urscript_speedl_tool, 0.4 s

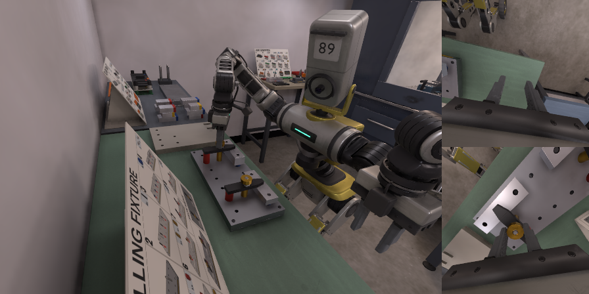R 19 368 675, 0 100 0, -15 0 -99, 32. L 302 330 270, 0 100 0, 39 0 -92, 42. Base. Camera 449, 3 50 87, 100 -6 0

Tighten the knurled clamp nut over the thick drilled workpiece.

speedl(in_tool([-0.001, -0.001, 0.001, 0.01, 0.00, 2.07]), a=5) # right
rq_move(215) # right
speedl(in_tool([0.000, 0.000, 0.000, 0.00, 0.00, 0.00]), a=5) # left
rq_move(159) # left
set_base([0.000, 0.000, 0.000])
